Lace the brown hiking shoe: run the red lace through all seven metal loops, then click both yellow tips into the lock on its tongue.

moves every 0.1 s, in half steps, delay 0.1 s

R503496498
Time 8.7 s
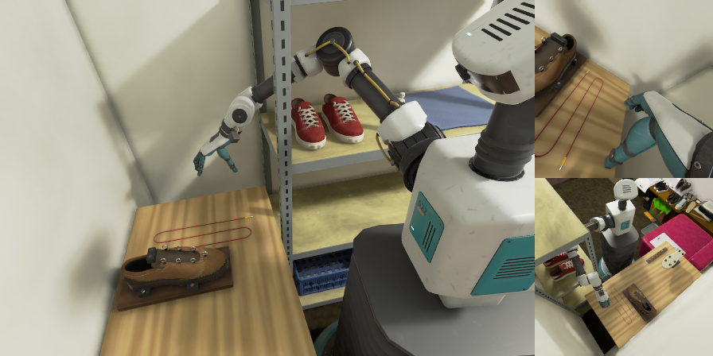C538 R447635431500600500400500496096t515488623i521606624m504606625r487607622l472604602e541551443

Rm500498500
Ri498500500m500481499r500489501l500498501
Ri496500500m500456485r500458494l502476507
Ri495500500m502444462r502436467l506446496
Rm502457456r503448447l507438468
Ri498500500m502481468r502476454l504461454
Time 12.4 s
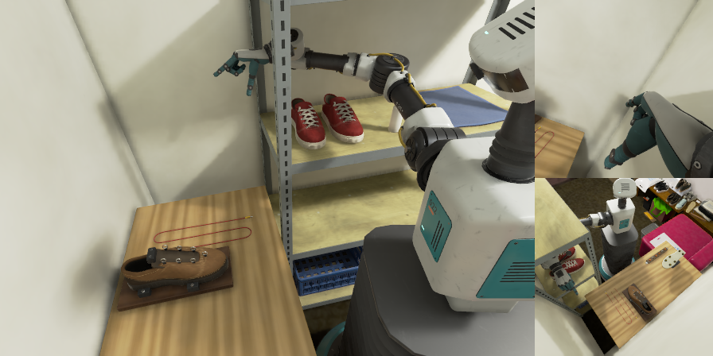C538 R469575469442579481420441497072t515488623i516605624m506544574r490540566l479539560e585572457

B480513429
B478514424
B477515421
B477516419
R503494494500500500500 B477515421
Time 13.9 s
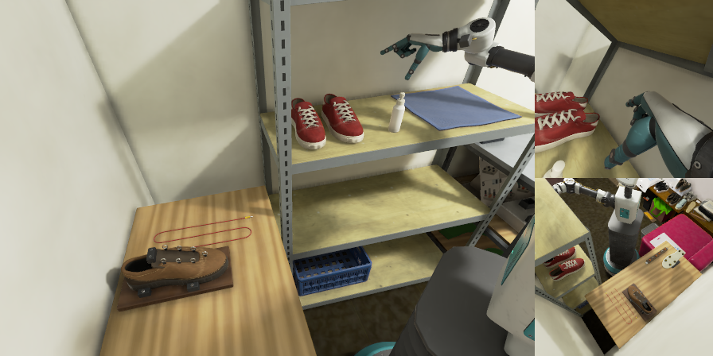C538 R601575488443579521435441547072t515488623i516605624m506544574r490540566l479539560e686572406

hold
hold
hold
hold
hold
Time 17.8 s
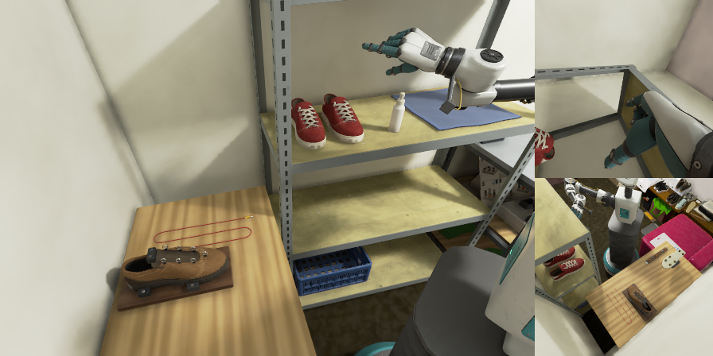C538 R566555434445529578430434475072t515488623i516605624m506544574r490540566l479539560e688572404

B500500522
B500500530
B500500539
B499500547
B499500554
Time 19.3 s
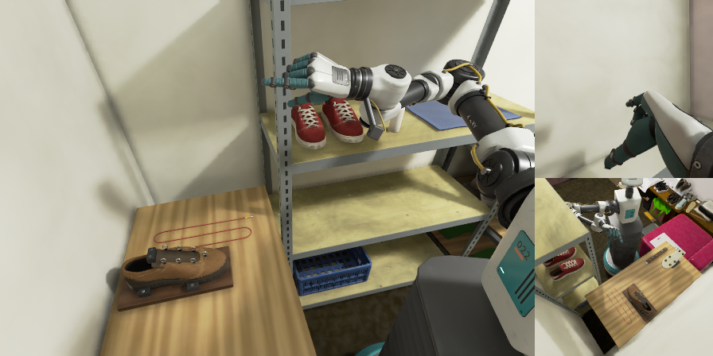C538 R498555384409529531458434438072t515488623i516605624m506544574r490540566l479539560e615572431

B499500580
B499500575
B500500571
B500500566
B500500560
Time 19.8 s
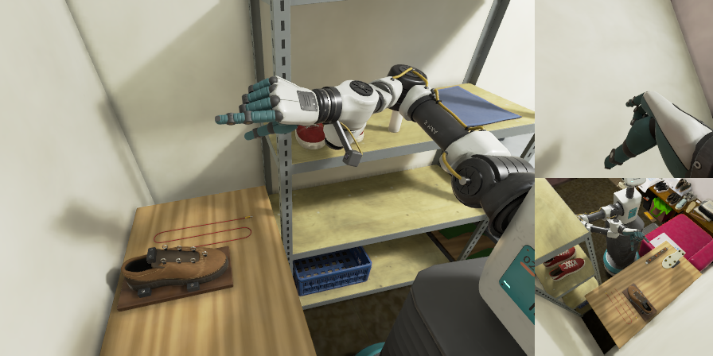C538 R480555349404529504477434429072t515488623i516605624m506544574r490540566l479539560e579572427

B499500553
B499500545
B500500537
B500500529
B500500521
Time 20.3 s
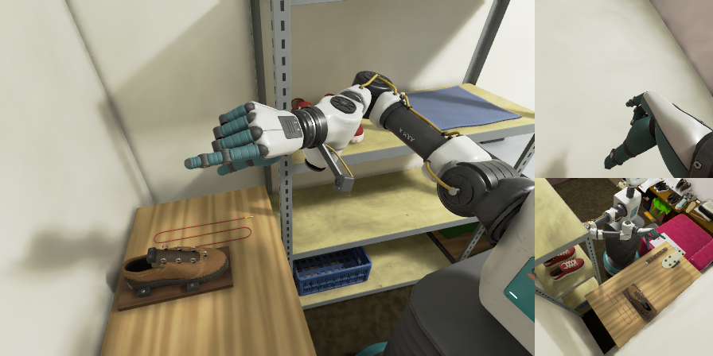C538 R475555324405529486491434426072t515488623i516605624m506544574r490540566l479539560e557572419

B500500511
hold
hold
hold
R502486496e501498502
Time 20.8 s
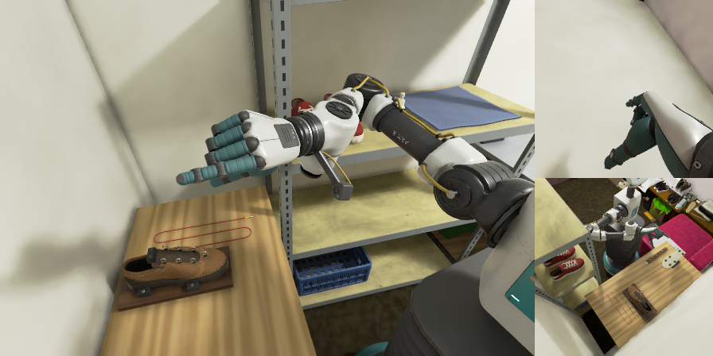C538 R474555318406529482494434425072t515488623i516605624m506544574r490540566l479539560e552572416

R502470496e504474502
R504452495e508448502
R504440495e512430500
R503440494500500500500e513426499
R500448496e511434498
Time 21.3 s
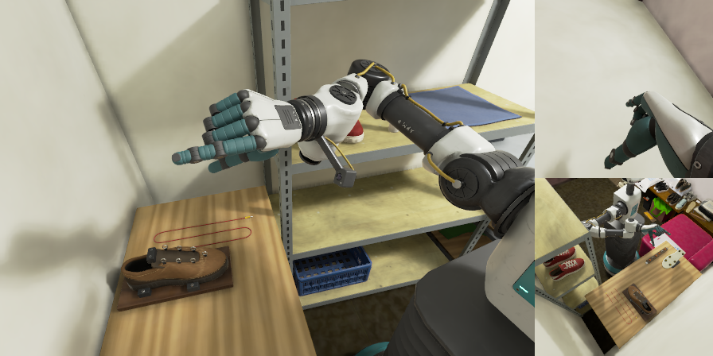C538 R474547318406529482494434425072t515488623i516605624m506544574r490540566l479539560e554561416

R497456495e506444499
R497460495e503452501
R497470495e498462501
hold
hold
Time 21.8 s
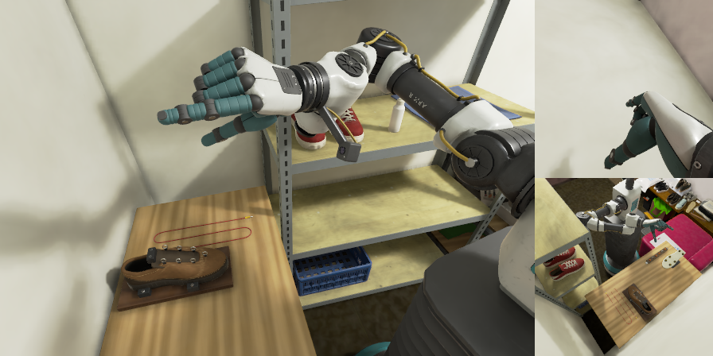C538 R474536318406529482494434426072t515488623i516605624m506544574r490540566l479539560e556546416

R499502494
hold
hold
hold
R501494497
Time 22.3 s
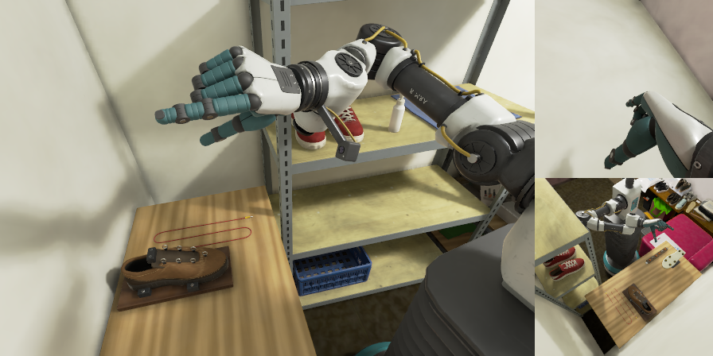C538 R474536318406529482494434426072t515488623i516605624m506544574r490540566l479539560e556545416

R495492503497502499500
R486488515490508499500
R476486530480514498500
R468484544472518496500
R458486559466522494500
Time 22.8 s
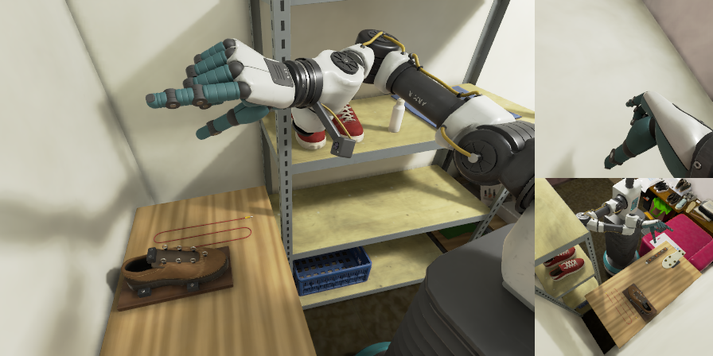C538 R471535323405529485489427432072t515488623i516605624m506544574r490540566l479539560e555547417

R451490575461528493500
R446500590456534489500
R445514600451538484500
R444532607447540480500
R448554609445540477500
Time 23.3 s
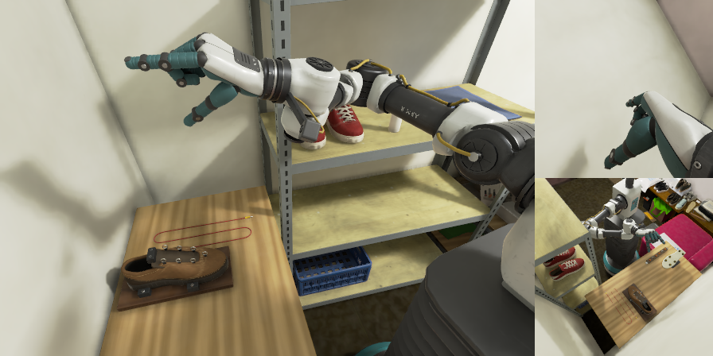C538 R458536345406535499468411468072t515488623i516605624m506544574r490540566l479539560e553563418

R452574607444542472500
R457594597447542469500
R466612587448542463500e484600465
R476626570449538460500e482612453
R485636550451534457500
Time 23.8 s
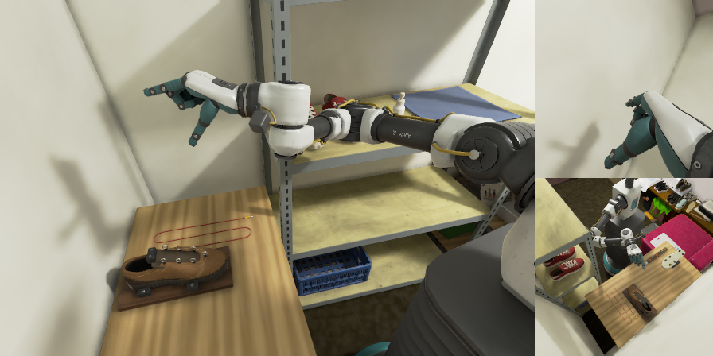C538 R448559370420559507444421524072t515488623i516605624m506544574r490540566l479539560e549587414

R493638532456532456500
R502636515460528456500
R511628498464522458500
R516614488470518460500
R519598482474514464500
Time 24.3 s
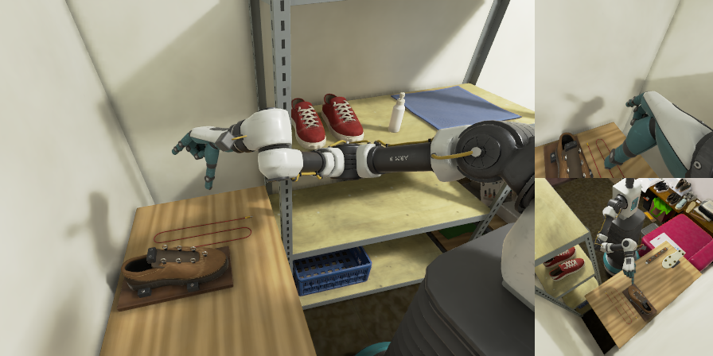C538 R449593376446584497432459560072t515488623i516605624m506544574r490540566l479539560e545610400

R519580477479510468500
R517562478485508474500
R514544480489506481500
R510526485493504488500
hold
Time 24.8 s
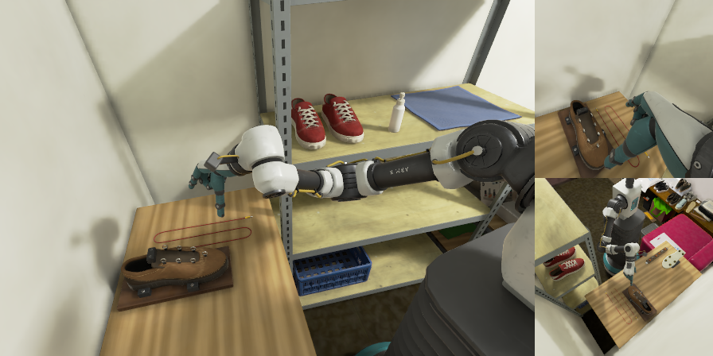C538 R453611371466593486430485570072t515488623i516605624m506544574r490540566l479539560e544620390

R503498498
hold
hold
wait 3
R501494495
R503492494
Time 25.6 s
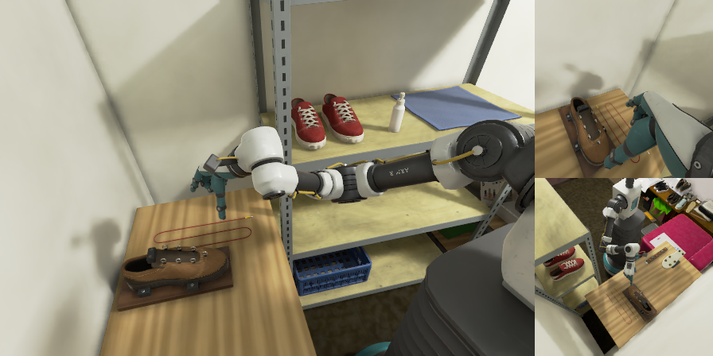C538 R454612370467593486430486570072t515488623i516605624m506544574r490540566l479539560e544621389

hold
hold
hold
R502504499t500509501i499491501
R502512503501502497500t500512501i499489501
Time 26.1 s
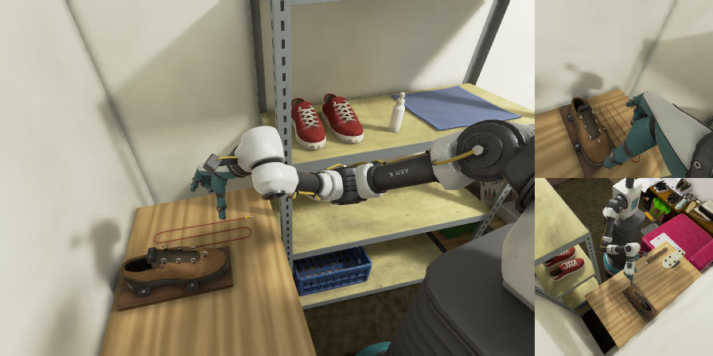C538 R454612370467593486430486570071t515488623i516605624m506544574r490540566l479539560e543621388

R503526510501504495500t500513501i500487501
R504538514503506494500t500510497i500487491
R503548517503508494500t500511491i500487486
R503550517503508494500t501513483i501488483
R503550517503508494500t501510485i502490490
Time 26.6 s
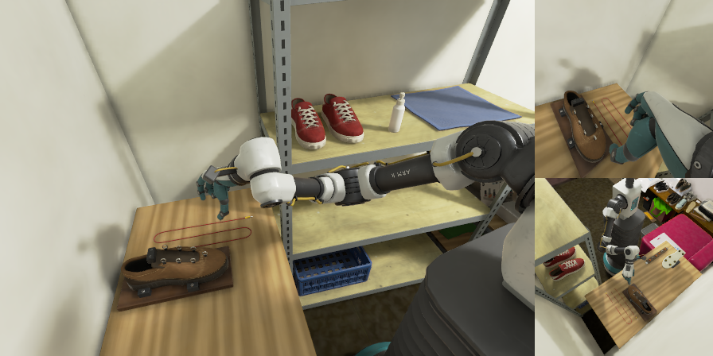C538 R454621373471595489433488573039t515508619i515582615m506544574r490540566l479539560e546623389

R504550519505508493500t501511490i502489496
R504552519504508491500t500511496i501490499
R504552519504508491500t501510499i501488500
R504550519502508492500t501509500i501495500
R504550519503508494500t501506500i501495500
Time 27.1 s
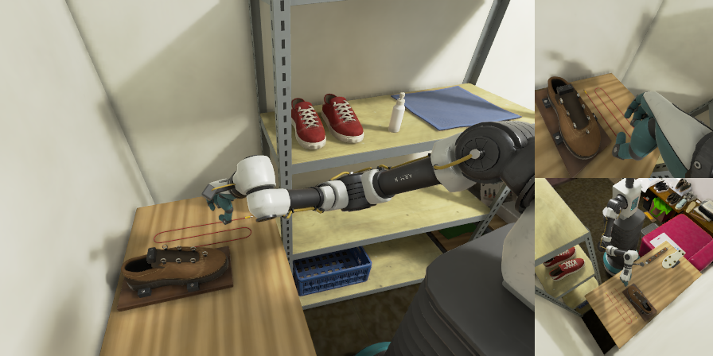C538 R455634378477597493437491577015t517525606i517566608m506544574r490540566l479539560e549627387

R502550520503508494500t500505500i500497500
R503552517502508492500t499498500i500497499
R504550519502510492500t500504497i502489495m500500498r500501498l500500498
R504550519502510492500t500502500i500499500m501500500r500501500l500500499
R504550519503508494500m500500501
